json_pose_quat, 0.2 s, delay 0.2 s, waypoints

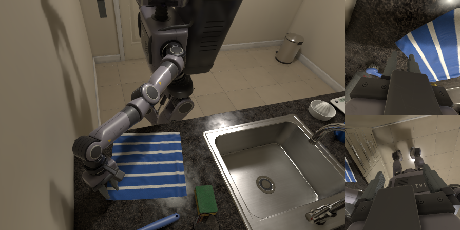R 340 22 1274, 0 0 -100, 0 -100 0, 94. L 415 727 967, -14 21 -97, -83 -57 -1, 28. Camera 346 1049 1677, -24 -63 -74, -96 28 7
{"right": {"position": [0.340, 0.022, 1.274], "rotation": [0.000, -1.000, 0.000, 0.000], "gripper": 0.094}, "left": {"position": [0.415, 0.727, 0.967], "rotation": [0.062, -0.878, 0.462, 0.110], "gripper": 0.028}}

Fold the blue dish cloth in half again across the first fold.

{"right": {"position": [0.341, 0.023, 1.274]}, "left": {"position": [0.410, 0.735, 0.921], "rotation": [0.061, -0.878, 0.462, 0.110]}}
